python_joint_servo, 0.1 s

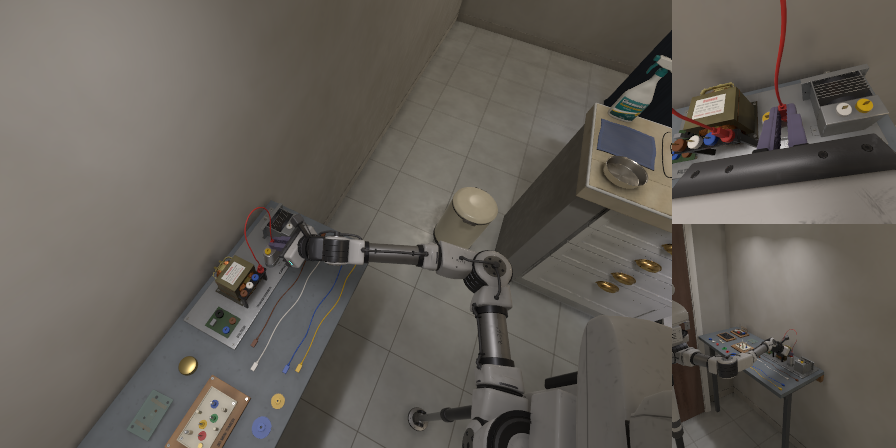R joints 83 94 -93 101 61 -38 41, 857 -288 104, 83 -7 -56, -9 -100 0, 10. Torso joints 607. Base. Camera 575 115 960, 15 -53 -84, -92 -38 7
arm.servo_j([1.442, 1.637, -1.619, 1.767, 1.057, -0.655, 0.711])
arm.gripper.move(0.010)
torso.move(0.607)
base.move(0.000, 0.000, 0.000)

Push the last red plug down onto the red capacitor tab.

arm.servo_j([1.441, 1.640, -1.617, 1.763, 1.064, -0.658, 0.707])
arm.gripper.move(0.025)
